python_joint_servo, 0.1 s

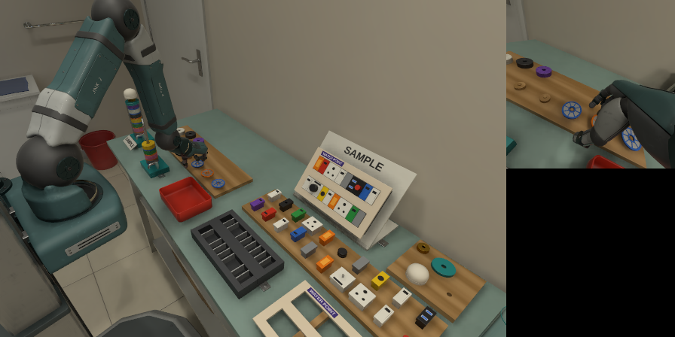R joints -17 41 132 -35 35, 506 172 74, 7 39 -92, 98 -18 0, 38, tips 15 10 124, 15 83 125, 6 44 74. Torso joints 691. Base. Camera -14 -659 718, 58 58 -58, 70 -71 -1
arm.servo_j([-0.301, 0.713, 2.302, -0.619, 0.618])
arm.gripper.move(0.038)
arm.move_thumb(0.015, 0.010, 0.124)
arm.move_index(0.015, 0.083, 0.125)
arm.move_middle(0.006, 0.044, 0.074)
torso.move(0.691)
base.move(0.000, 0.000, 0.000)

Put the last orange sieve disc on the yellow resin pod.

arm.servo_j([-0.218, 0.753, 2.272, -0.629, 0.615])
arm.gripper.move(0.039)
